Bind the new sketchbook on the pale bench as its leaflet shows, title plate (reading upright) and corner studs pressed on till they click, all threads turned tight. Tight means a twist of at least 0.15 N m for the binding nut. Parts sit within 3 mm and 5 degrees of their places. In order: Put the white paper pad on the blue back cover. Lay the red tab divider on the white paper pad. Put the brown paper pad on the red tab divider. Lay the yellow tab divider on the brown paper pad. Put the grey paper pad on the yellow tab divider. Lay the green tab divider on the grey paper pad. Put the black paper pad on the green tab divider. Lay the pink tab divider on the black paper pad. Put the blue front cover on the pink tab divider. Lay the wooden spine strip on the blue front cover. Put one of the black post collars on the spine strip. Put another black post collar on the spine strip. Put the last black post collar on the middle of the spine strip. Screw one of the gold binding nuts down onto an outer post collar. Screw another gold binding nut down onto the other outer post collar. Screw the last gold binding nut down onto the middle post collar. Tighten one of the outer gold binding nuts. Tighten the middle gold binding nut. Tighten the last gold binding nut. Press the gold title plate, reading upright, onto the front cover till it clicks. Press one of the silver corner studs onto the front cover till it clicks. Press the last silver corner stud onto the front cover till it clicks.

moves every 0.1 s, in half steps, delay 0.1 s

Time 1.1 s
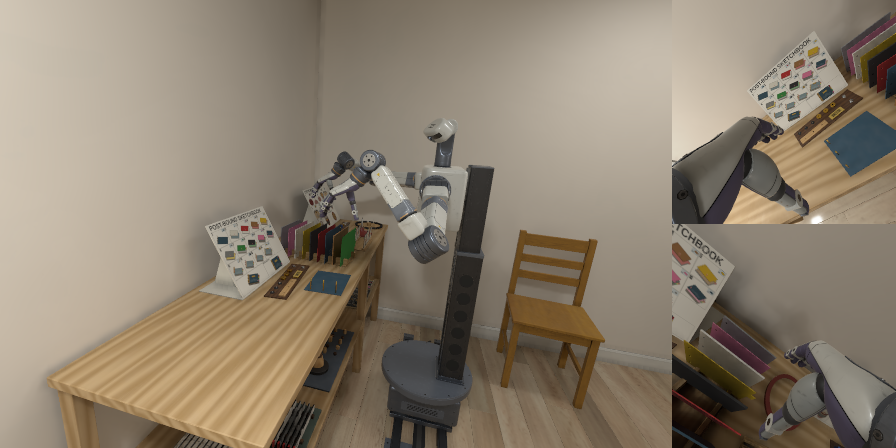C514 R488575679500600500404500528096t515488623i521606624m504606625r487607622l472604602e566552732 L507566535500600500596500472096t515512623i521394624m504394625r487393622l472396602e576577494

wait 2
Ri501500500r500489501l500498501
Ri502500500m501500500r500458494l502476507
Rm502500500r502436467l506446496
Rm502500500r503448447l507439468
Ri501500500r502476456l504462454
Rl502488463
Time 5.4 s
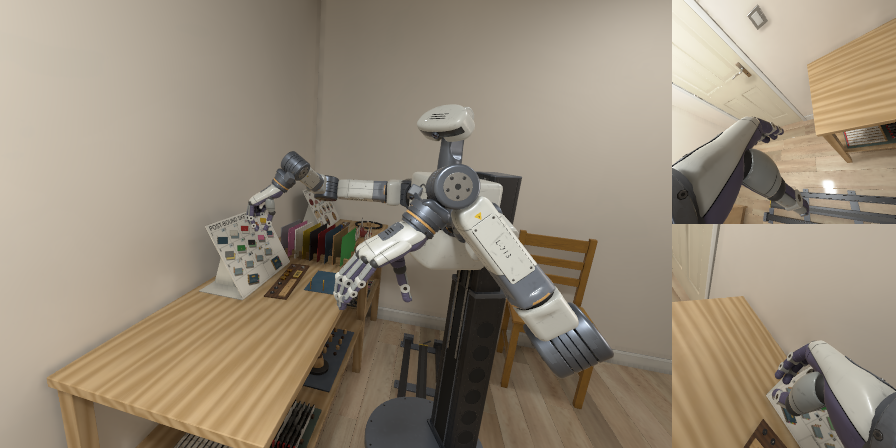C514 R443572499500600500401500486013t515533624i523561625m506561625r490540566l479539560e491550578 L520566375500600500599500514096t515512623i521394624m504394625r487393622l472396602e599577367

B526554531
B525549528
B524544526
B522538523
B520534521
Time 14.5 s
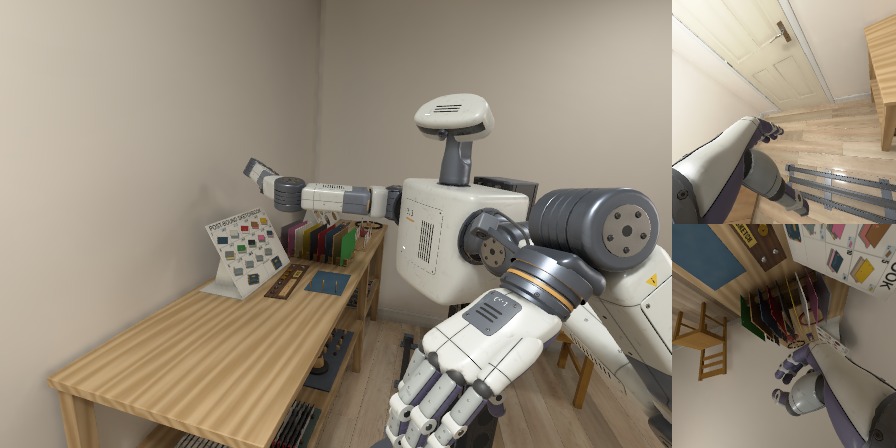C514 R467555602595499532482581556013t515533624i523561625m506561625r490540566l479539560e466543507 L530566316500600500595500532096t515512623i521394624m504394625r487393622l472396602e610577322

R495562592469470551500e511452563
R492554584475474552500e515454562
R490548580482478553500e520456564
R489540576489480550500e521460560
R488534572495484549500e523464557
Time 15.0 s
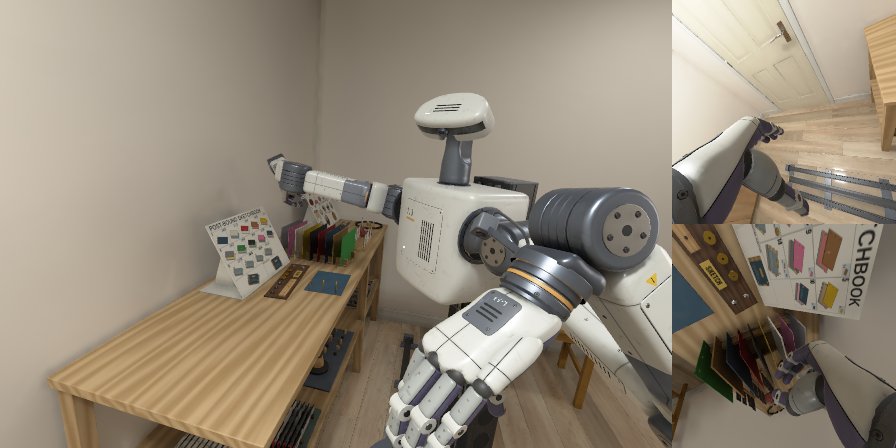C514 R465573624575547546438574526013t515533624i523561625m506561625r490540566l479539560e469532522 L530566316500600500595500532096t515512623i521394624m504394625r487393622l472396602e610577322

R492528568499488547500e524466553
R495522565500492544500e524476555
R499518561504496540500
R503516558506500538500
R506514552507502533500
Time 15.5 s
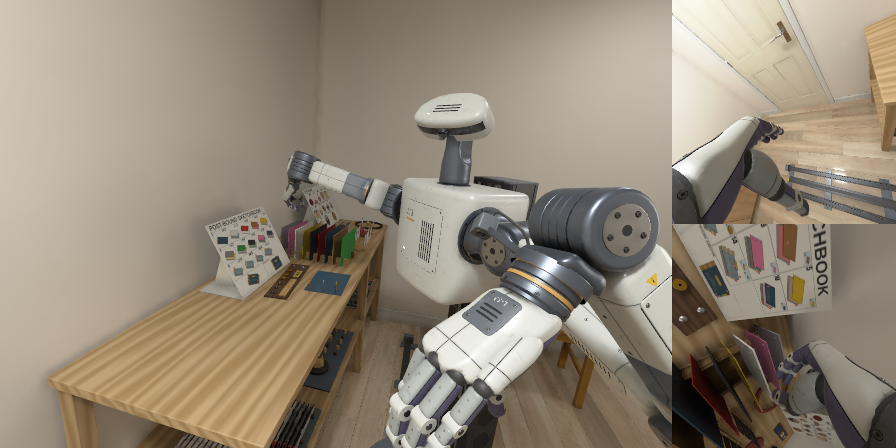C514 R461581640548572550413545518013t515533624i523561625m506561625r490540566l479539560e475525536 L530566316500600500595500532096t515512623i521394624m504394625r487393622l472396602e610577322

R509512549507504531500
R508510543506506527500
R512510541506508525500
R511510537507508523500
R515512532507510519500
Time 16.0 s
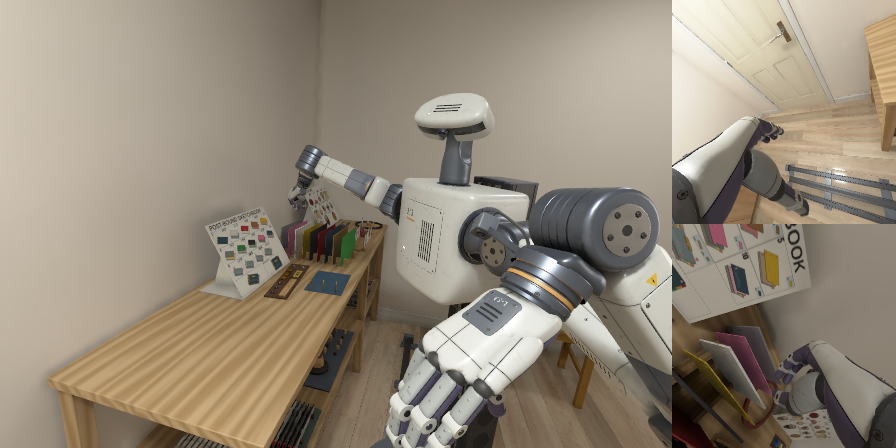C514 R462585652530580552405520524013t515533624i523561625m506561625r490540566l479539560e481521545 L530566316500600500595500532096t515512623i521394624m504394625r487393622l472396602e610577322

R514510528505510518500
R516510524504510516500
R513508522504508514500
R513508518503508510500
R510508515501506508500
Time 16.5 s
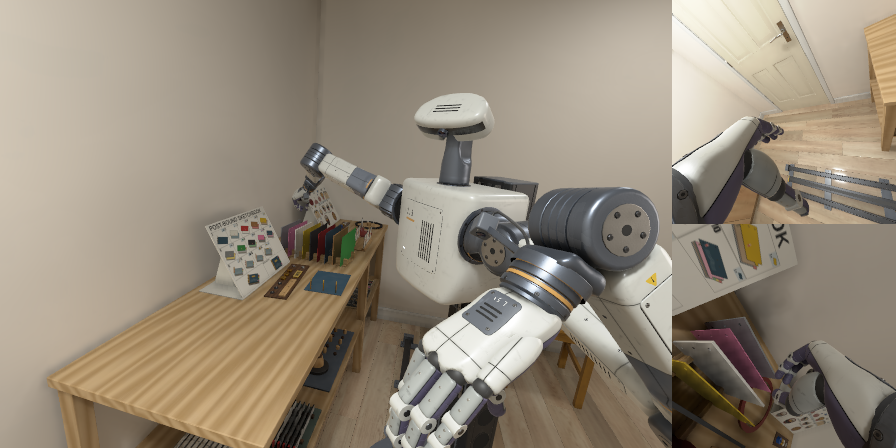C514 R465587659523581554405505532013t515533624i523561625m506561625r490540566l479539560e484520551 L530566316500600500595500532096t515512623i521394624m504394625r487393622l472396602e610577322

R508506511501504506500
R507504507501504504500
R505502505
hold
hold
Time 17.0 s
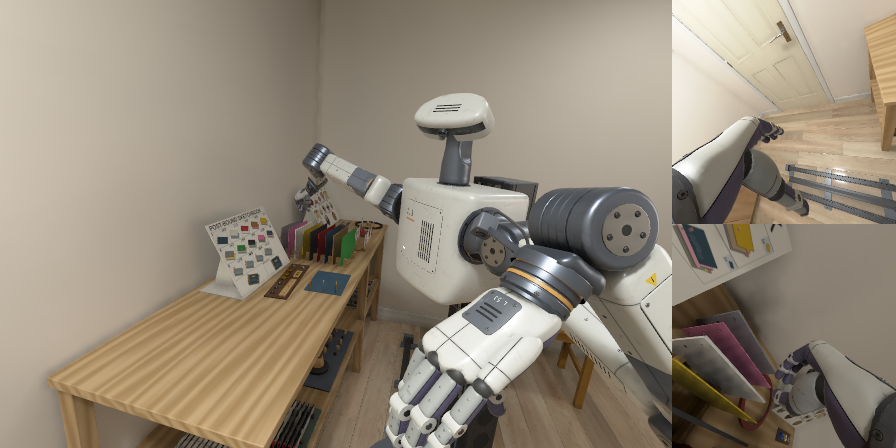C514 R467589661521582553407500536013t515533624i523561625m506561625r490540566l479539560e486521553 L530566316500600500595500532096t515512623i521394624m504394625r487393622l472396602e610577322

hold
R500512498
R500526498500500502500
R500542500
R500548502
R498544500
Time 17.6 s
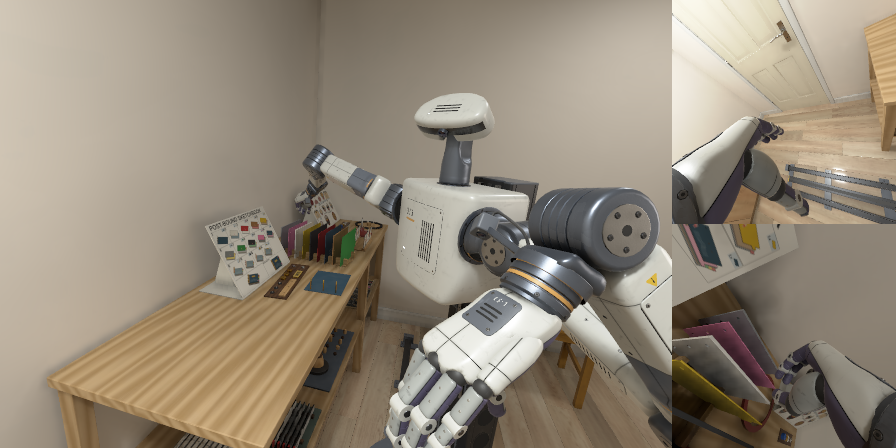C514 R467593661520582553407500536013t515533624i523561625m506561625r490540566l479539560e486522554 L530566316500600500595500532096t515512623i521394624m504394625r487393622l472396602e610577322

R500534500
R498518500
hold
hold
hold
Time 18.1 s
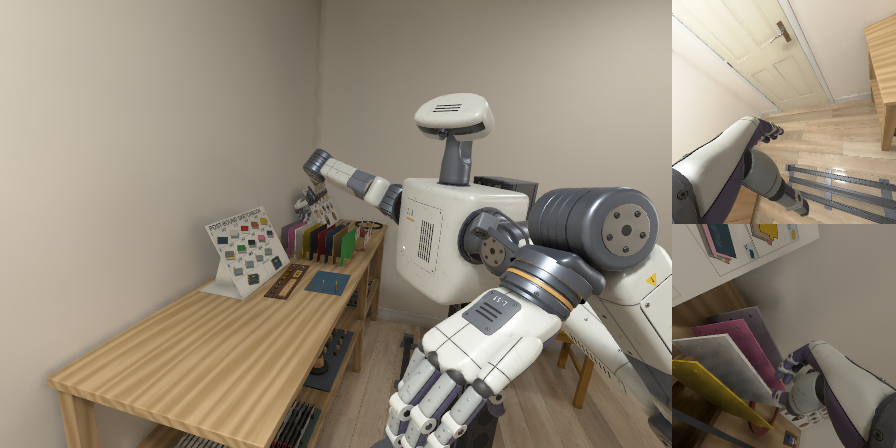C514 R467600661520582553407500536013t515533624i523561625m506561625r490540566l479539560e486525556 L530566316500600500595500532096t515512623i521394624m504394625r487393622l472396602e610577322

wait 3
R500534500
R500566500502500500500
R500572500
R498546500t500505500i500495500m500495500
R500522500
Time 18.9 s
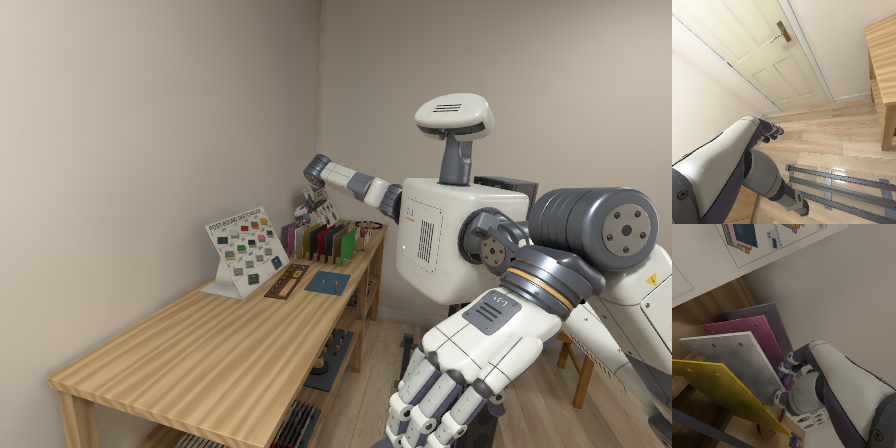C514 R467611661521582554407500536013t515533624i523561625m506561625r490540566l479539560e487530558 L530566316500600500595500532096t515512623i521394624m504394625r487393622l472396602e610577322

Rt500505500i500495500m500495500
Rt500505500i500494500m500495500
Rt500505500i500494500m500495500
Rt500502499i500498499m500499499
Rt502520492i498491496m499492495r500500499l500501498
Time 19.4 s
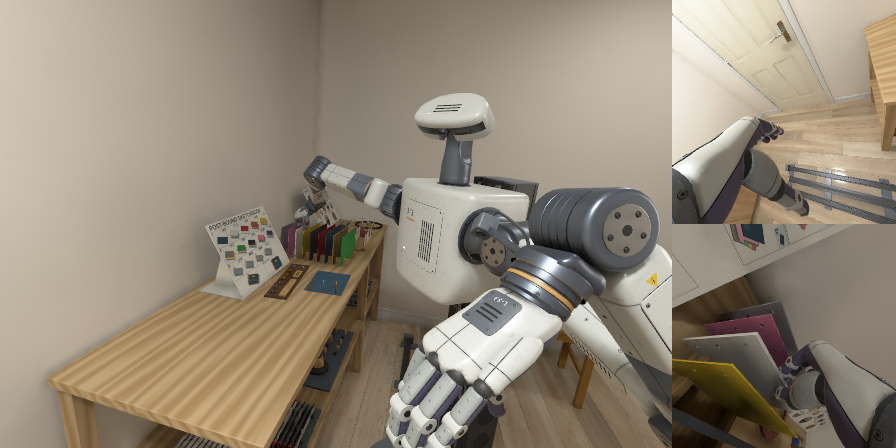C514 R467612661520582554407499536002t515537625i524554626m507554626r490540566l479539560e487532559 L530566316500600500595500532096t515512623i521394624m504394625r487393622l472396602e610577322

Rt505538479i496483491m498484490r500500497l500500497
R500496500t508546469i494477487m498478486l501500497
R500478500r500500497l501500497
R500456498t506546469i490477488m497478486r500500497
R499422494i492476487l501500498
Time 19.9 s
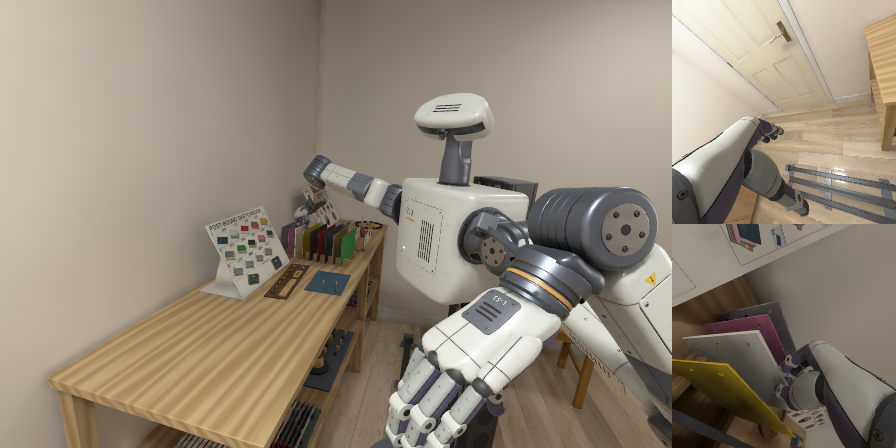C514 R467610662520582554407499536000t515541624i525554625m506554625r490540562l479539556e487531558 L530566316500600500595500532096t515512623i521394624m504394625r487393622l472396602e610577322

R498396488i493475487r500500497l500500498
R491374477
R487372464i493475486r500501497l500500498
R480376446
R480386432499500496500r500501498l500501498
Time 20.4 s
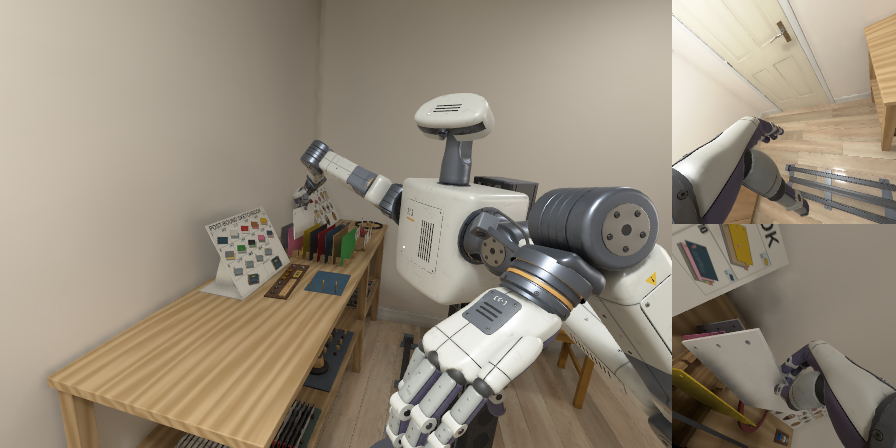C514 R465583656520582554407499536000t515541624i524554626m506554625r490540559l479539553e484518549 L530566316500600500595500532096t515512623i521394624m504394625r487393622l472396602e610577322

R493406426495502479500
R509430426492504457500
R521472426490504443500r500501499l500501499
R525506425489504439500
R527528423489504437500
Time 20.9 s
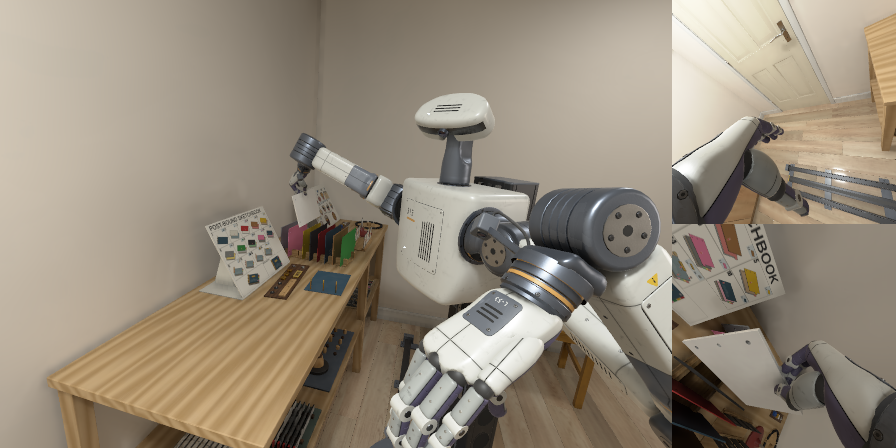C514 R466566638543576550411526537000t515541624i524554625m506554625r490541557l478541551e477512530 L530566316500600500595500532096t515512623i521394624m504394625r487393622l472396602e610576322

R527536421489504437500r499501499l500501500
R528552415489504437500
R530566413489504437500
R527582407489504437500
R526592405487504437500
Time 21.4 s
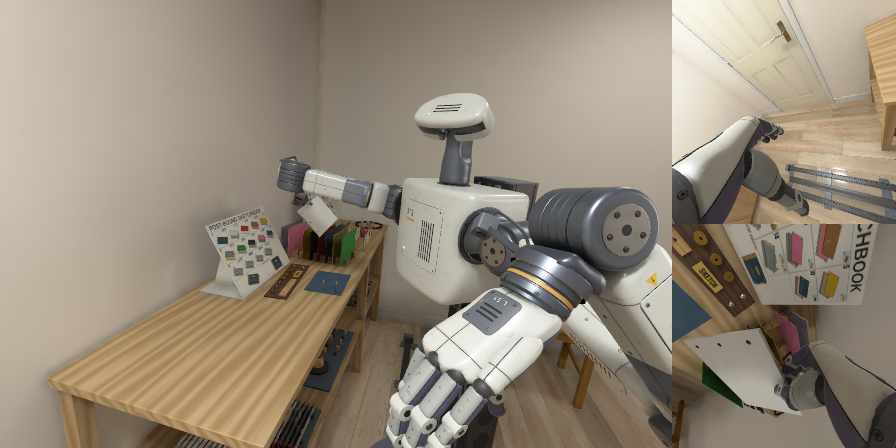C514 R474576617577548542438570535000t515541624i524554626m506554625r490542556l478542551e468531514 L530566316500600500595500532096t515512623i521394624m504394625r487393622l472396602e610576322

R526600403487504439500
R526604403489504441500
R524606405490504445500
R523608410490504449500e519600453
R522612416492504459500e526588454
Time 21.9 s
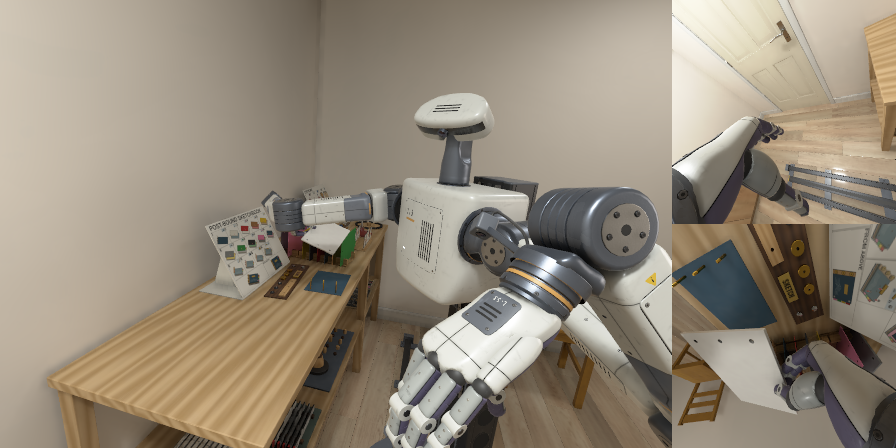C514 R481599594592508537480594529000t515541624i524554625m506554625r490542556l478542551e467559498 L530566316500600500595500532096t515512623i521394624m504394625r487393622l472396602e610576322

R519610422494502471500e526576460
R515592437496502484500t508544470i493474485r500501500
R511566454
R507534477
R503514492500500500500
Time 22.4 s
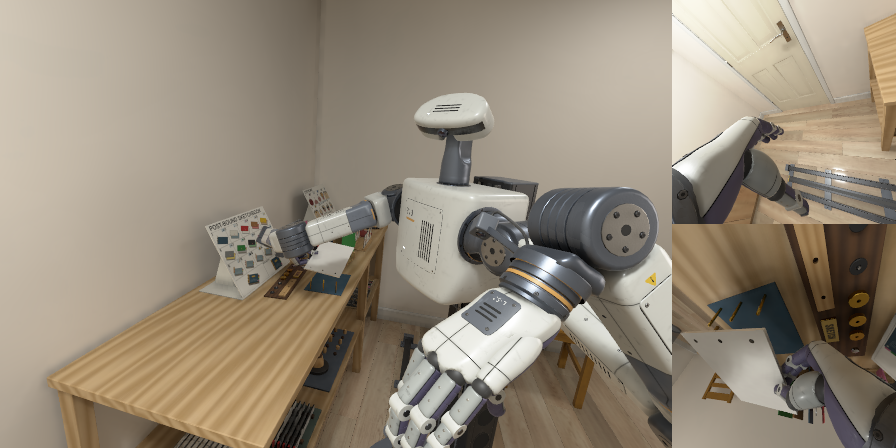C514 R485620578593493536498597525000t515541624i524554625m506554625r490543556l478542551e473576488 L530566316500600500595500532096t515512623i521394624m504394625r487393622l472396602e610576322

hold
hold
R500498500
hold
hold
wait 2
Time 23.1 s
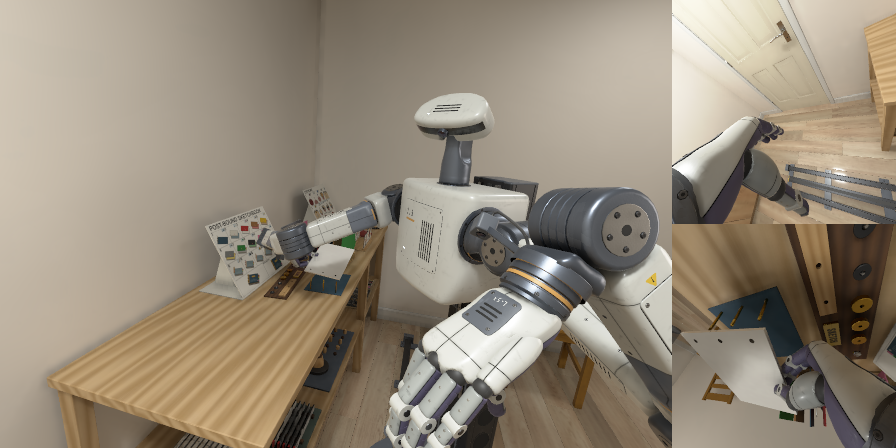C514 R485621577593493536498597526000t515541624i524554625m506554625r490543556l478542551e473577487 L530566316500600500595500532096t515512623i521394624m504394625r487393622l472396602e610577322

R498510500496496499500
R498522500490492499500
R496530501488488500500
R496530503488488502500
R498528500
R500522500
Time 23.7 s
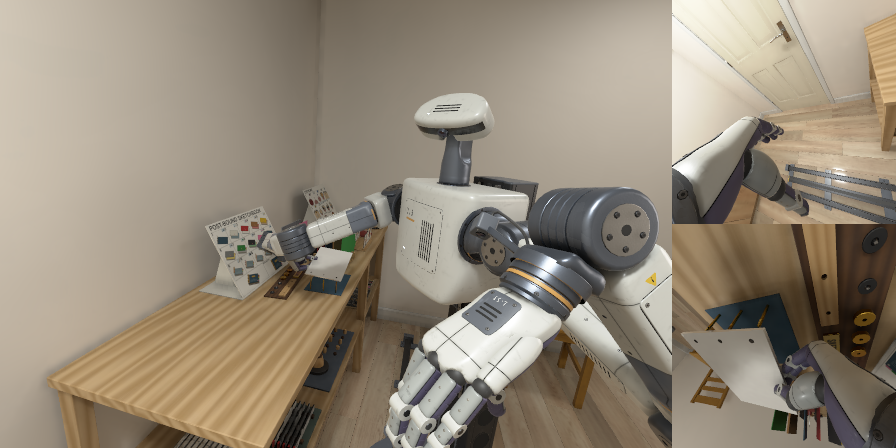C514 R484626578591496542496598519000t515541624i524554625m506554625r490543556l478542551e474578487 L530566316500600500595500532096t515512623i521394624m504394625r487393622l472396602e610577322

R500520500
R500518502
R502514502
R500510502
R498506500
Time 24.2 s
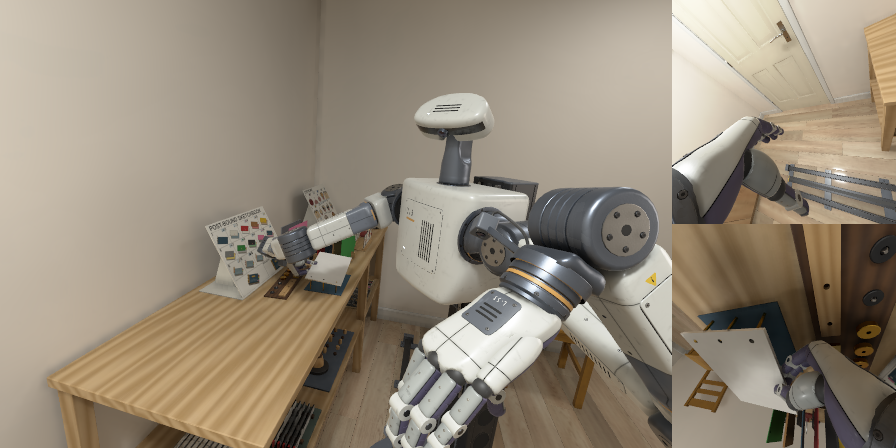C514 R484631578590496543496598518000t515541624i524554625m506554625r490543556l478542551e474580488 L530566316500600500595500532096t515512623i521394624m504394625r487393622l472396602e610577322

R498506498
R499506496
R501506496
R504504497
R504504501
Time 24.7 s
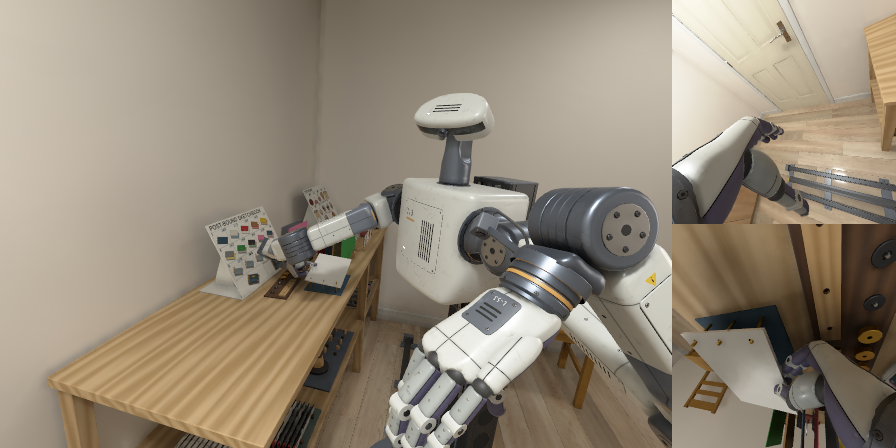C514 R484633578590496543495598518000t515541624i524554625m506554625r490543556l478542551e475581489 L530566316500600500595500532096t515512623i521394624m504394625r487393622l472396602e610577322

hold
R499504504
R498502502t507544471i493473484
hold
hold
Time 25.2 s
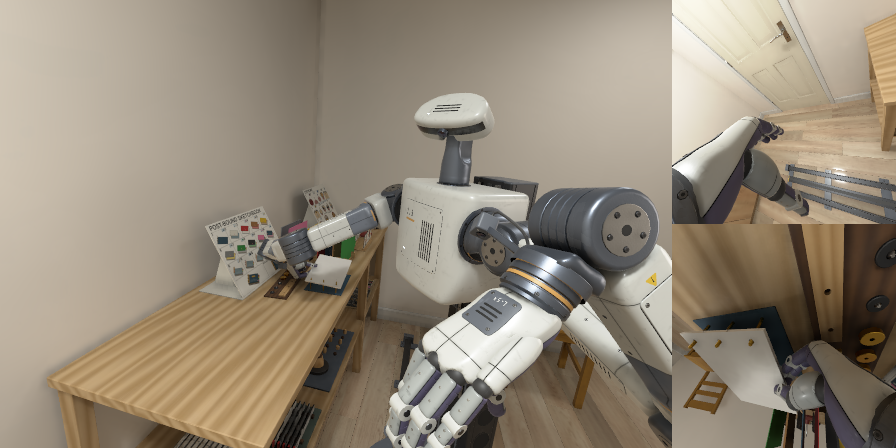C514 R484634578590496543495598518000t515541624i524554625m506554625r490543556l478542551e475582489 L530566316500600500595500532096t515512623i521394624m504394625r487393622l472396602e610577322

hold
hold
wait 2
R500502500494500503500
R502506502491500507500
R502508502487500510500
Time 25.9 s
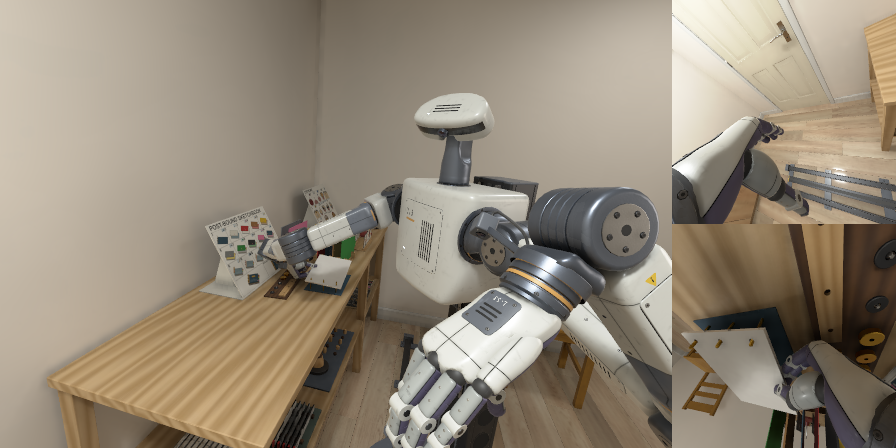C514 R484634578590499543494599515000t515541624i524554625m506553625r490543556l478542551e475581489 L530566316500600500595500532096t515512623i521394624m504394625r487393622l472396602e610577322

R502510502487500510500t505535480i495479489m499483490
R500506502491500507500t501513495i498493497m500494497
Rt500499500i500501500m500501500
Rt500497500i500503500m501503500
Rt500496500i500505500m500505500
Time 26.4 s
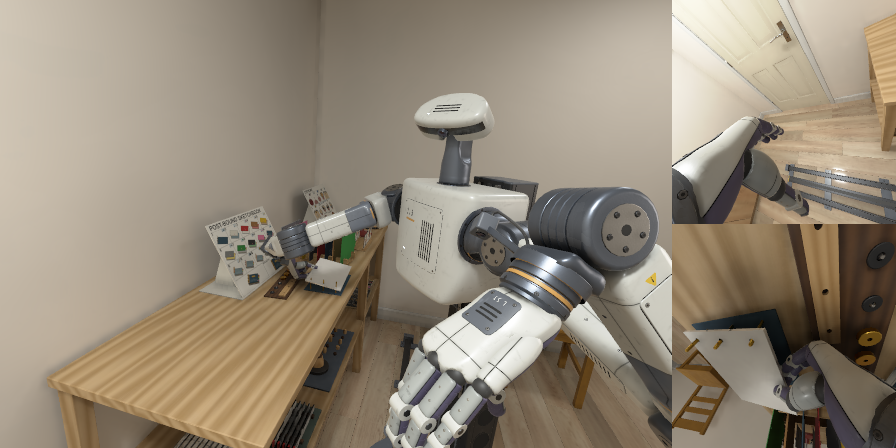C514 R485636579590507543488599509002t515538624i524556626m506555625r490543556l478542551e473578490 L530566316500600500595500532096t515512623i521394624m504394625r487393622l472396602e610577322

Rt500494500i500506500m500506500r500498503l501498502
Rt500495500i500505499m500505500r500497504l500499503
Rt500497500m500503499r500498506l501498506
hold
R503500495500500502500l500500503
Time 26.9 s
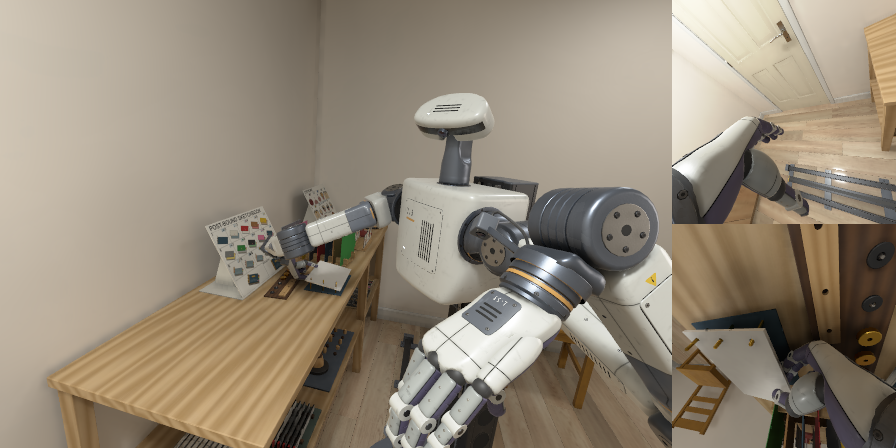C514 R485636579590507543488599509016t515533624i524563625m506563625r490540561l478540556e473578490 L530566316500600500595500532096t515512623i521394624m504394625r487393622l472396602e610577322

R503502495501500504500i500499500m500499500r500500502l500500502
R495500505504500512500i500498500r500500502
R483498519505500519500m500498500r500500502e491478505
R474494528506500529500i500498500m500497500r500500502l501500501
R474494528507500531500i500498500
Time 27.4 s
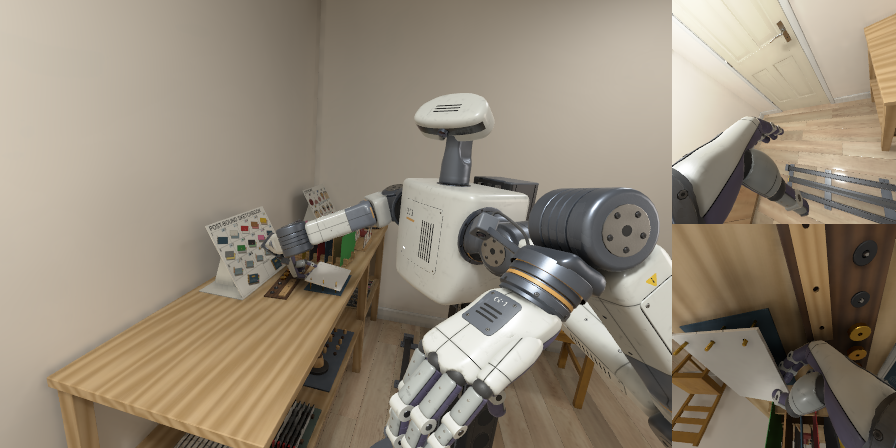C514 R483636580589515543479597511015t515532624i524562625m506563625r490540565l478539559e472576490 L530566316500600500595500532096t515512623i521394624m504394625r487393622l472396602e610577322

R477490524505500521500
R479482521503500510500i499497500
R481446523503500506500
R487408534504500512500
R505396562506502527500i500501500
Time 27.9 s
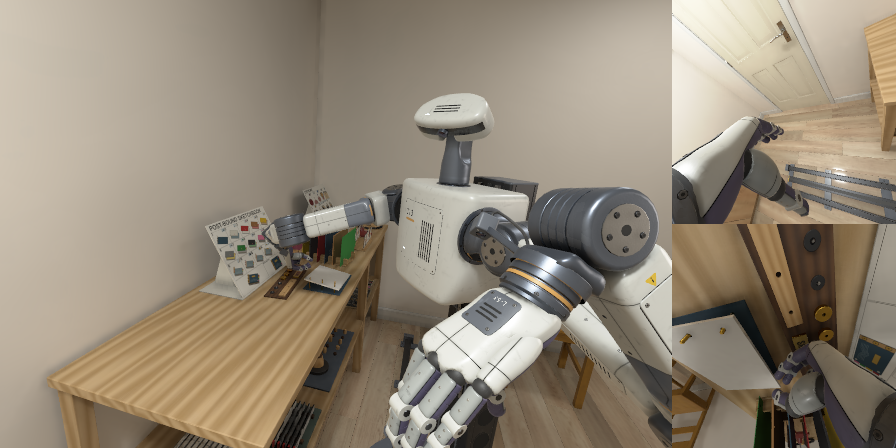C514 R477629587586525544465593515013t515532624i523560625m506561625r490540566l479539559e470570493 L530566316500600500595500532096t515512623i521394624m504394625r487393622l472396602e610577322

R524406592508504541500
R534418610511504549500
R535422616512504553500e492384586
R537422614512504555500
R536424610512506557500
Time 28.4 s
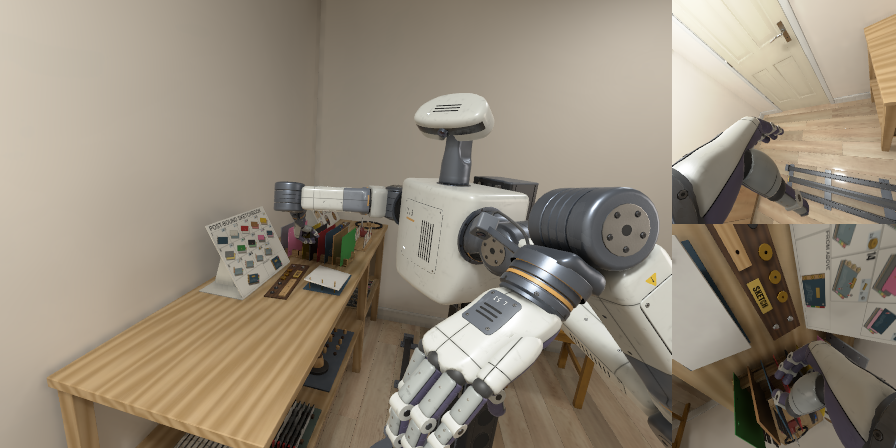C514 R483608610573552544434572523014t515532624i523561625m506561625r490540566l479539559e466547505 L530566316500600500595500532096t515512623i521394624m504394625r487393622l472396602e610577322

R538436606515506558500
R538450606515506560500
R537462602515506560500
R534472594515504558500
R532478592514504557500
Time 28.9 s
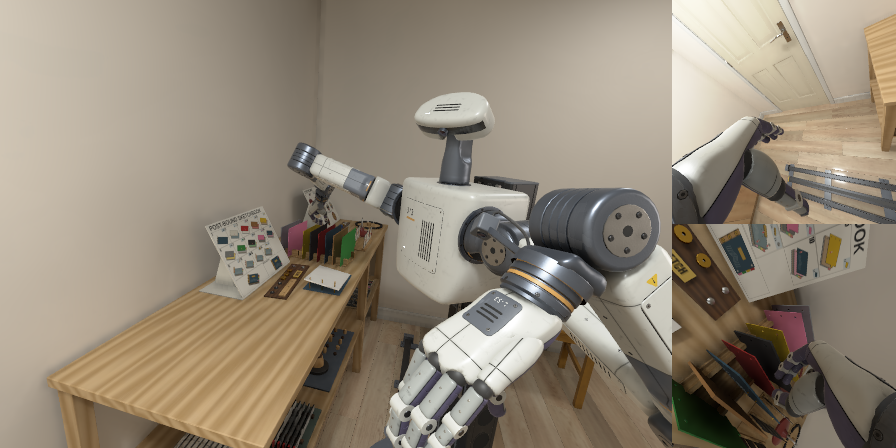C514 R491596636542577548410528534014t515532624i523561625m506561625r490540566l479539559e475520532 L530566316500600500595500532096t515512623i521394624m504394625r487393622l472396602e610577322

R529488585513502549500
R519516558509502531500
R508542527
R499540504
hold
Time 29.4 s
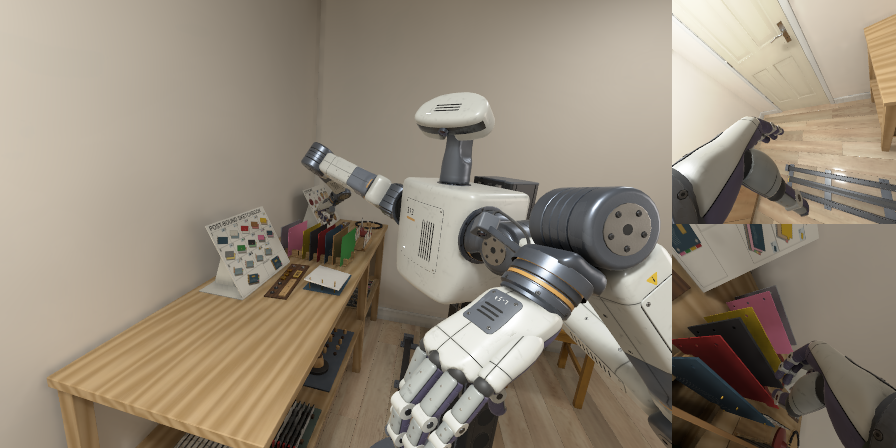C514 R495599651521582553407500537014t515532624i523561625m506561625r490540566l479539559e485520551 L530566316500600500595500532096t515512623i521394624m504394625r487393622l472396602e610577322

hold
hold
hold
hold
hold
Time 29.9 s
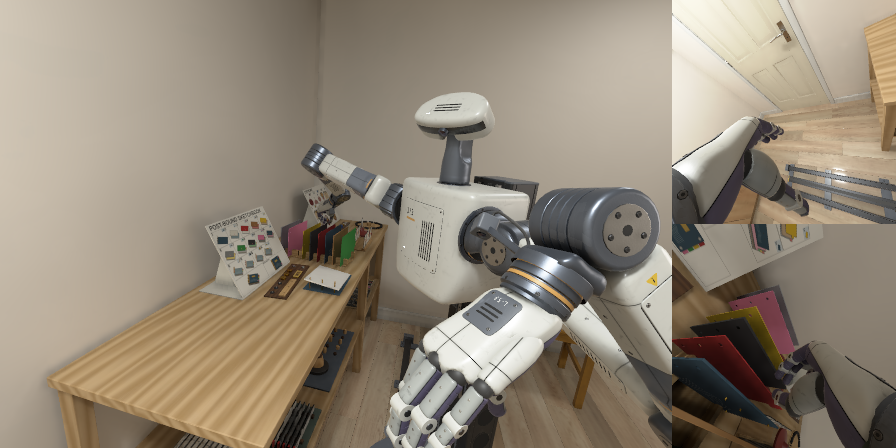C514 R495600651521582554407500536014t515532624i523561625m506561625r490540566l479539559e485521552 L530566316500600500595500532096t515512623i521394624m504394625r487393622l472396602e610577322

hold
hold
R500534500
R500566500
R502570502
R502546502t500504500i500495500m500495500
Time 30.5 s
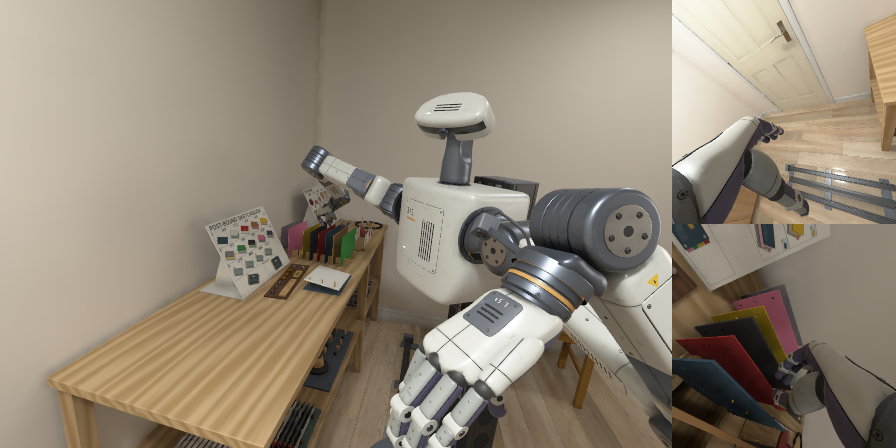C514 R495606650521582554407500536014t515532624i523561625m506561625r490540566l479539559e485524553 L530566316500600500595500532096t515512623i521394624m504394625r487393622l472396602e610577322

R502522500
R500506498i500494500m500495500
Rt500503500i500494500m500495500
Rt500503500i500494500m500495500
Rt500503500m500496500
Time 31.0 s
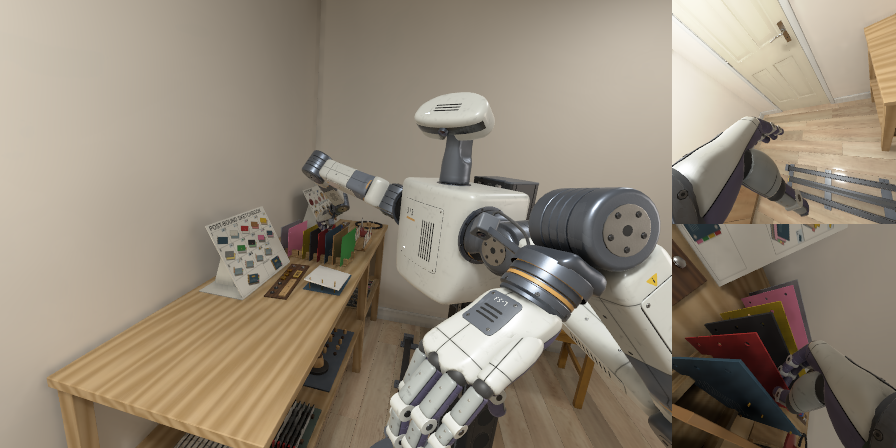C514 R495612650521582554407500536004t515536624i524555626m506555625r490540566l479539559e485527555 L530566316500600500595500532096t515512623i521394624m504394625r487393622l472396602e610577322

R500496500t500501500i500498499m500499500
R502478500t502518493i498491496m499492496r500500499l500500499
R500456500t504535482i495482491m498484490r500500497l500500497
R497422496t507545470i493476486m498478484
R497398490t507543471m498479485r500500497
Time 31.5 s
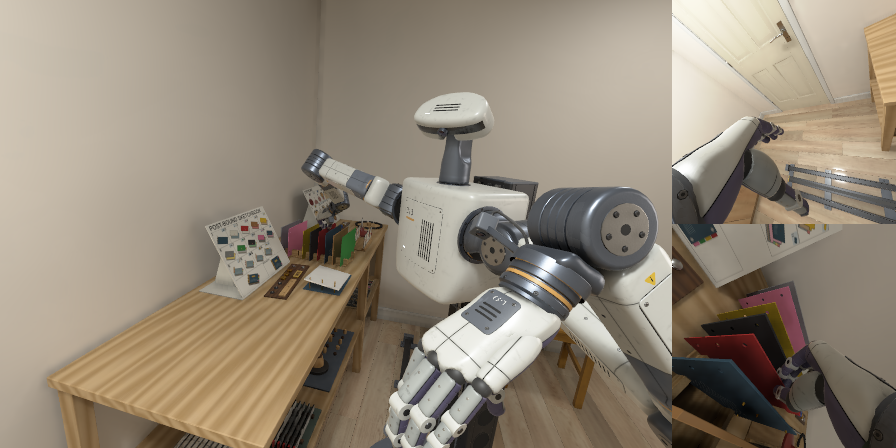C514 R495608651521582554407500536000t516539624i524551625m506551625r490540565l479539558e485525554 L530566316500600500595500532096t515512623i521394624m504394625r487393622l472396602e610577322

R493376477t507543471i493476487m497478486r500500497l501501498
R487372464l501501498
R480376448m498478485r500500497l501501498
R477386439500500498500i493475486r500501497l500500498
R479404438495502481500
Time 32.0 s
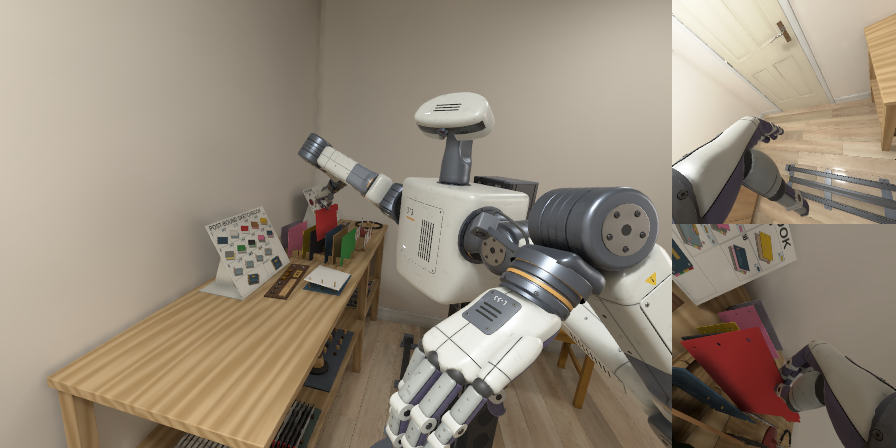C514 R492580644521582554407500536000t516541623i524551626m506551625r490540560l479540555e482510540 L530566316500600500595500532096t515512623i521394624m504394625r487393622l472396602e610576322

R483424440492502463500r500501497l500500498
R488464443490504447500
R489502441489504441500
R487530441489504439500t506542472r500501499l500501499
R489544437487504441500
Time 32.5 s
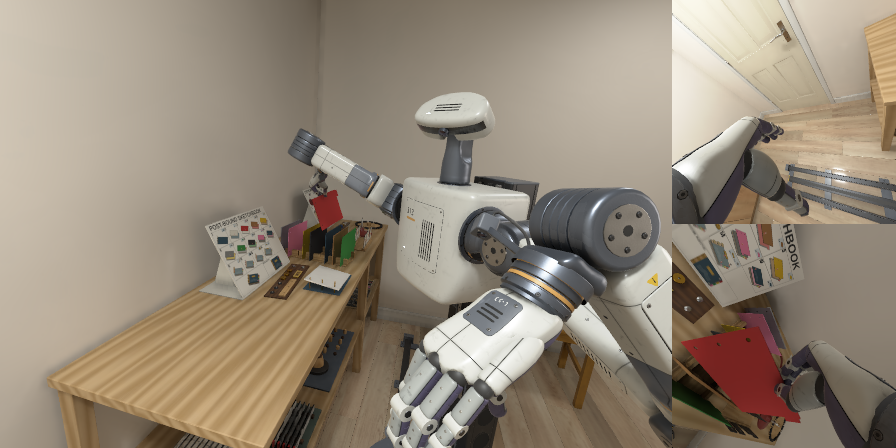C514 R490565629546574549412530537000t516541623i524551626m506551625r490541557l478541552e475511520 L530566316500600500595500532096t515512623i521394624m504394625r487393622l472396602e610576322

R490554435487504441500
R492566430487504441500
R489580427489504439500
R489592423489504439500
R488600419489504439500
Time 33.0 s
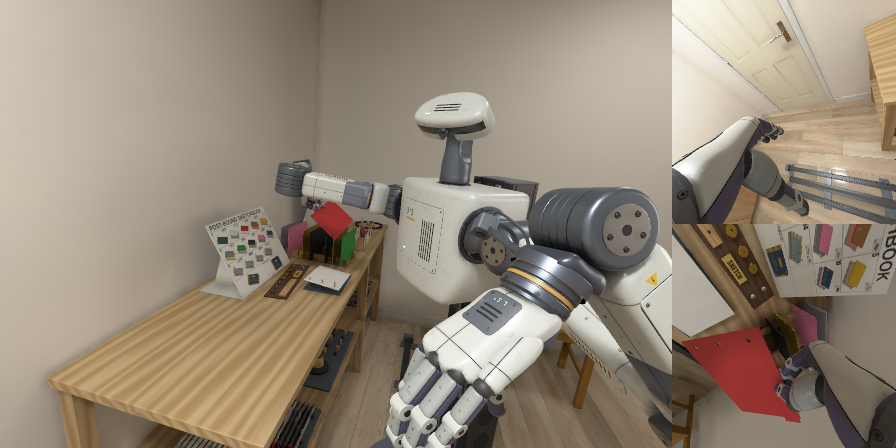C514 R488578612579546541440572534000t515541623i524551626m506551625r490542556l478541551e466537506 L530566316500600500595500532096t515512623i521394624m504394625r487393622l472396602e610576322

R489602415489504441500
R489602413490504443500
R489604411488504445500
R490610419489504455500
R493610428493504467500
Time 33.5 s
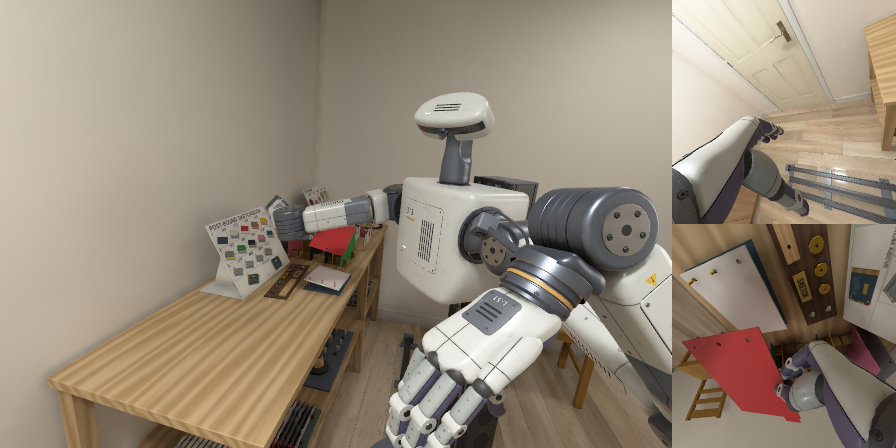C514 R486601591593506536484595528000t515541623i524551626m506551625r490542556l478541551e469567494 L530566316500600500595500532096t515512623i521394624m504394625r487393622l472396602e610576322

R496594444497502482500
R496570458
R496536476
R499514490
hold
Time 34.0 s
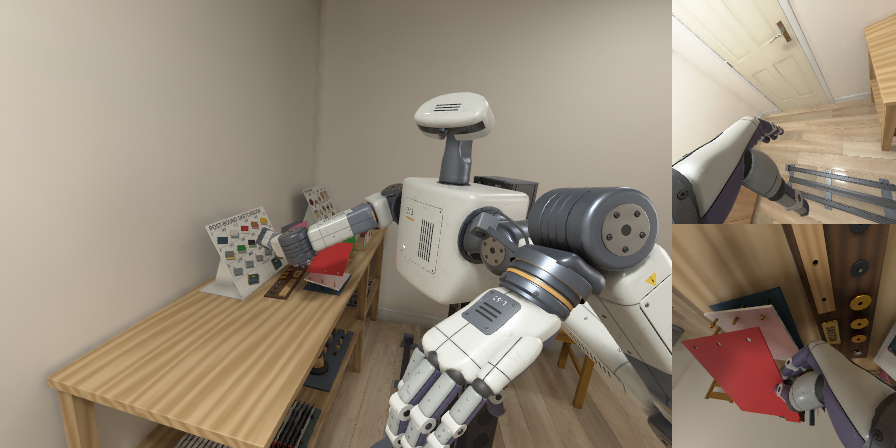C514 R485621578594492534499597525000t515541623i524551626m506551625r490542556l478541551e475581489 L530566316500600500595500532096t515512623i521394624m504394625r487393622l472396602e610576322

hold
hold
hold
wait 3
R499510504493502505500e491488509
R497522507487504510500t506541473i493474485m498477484r499501499e488482518
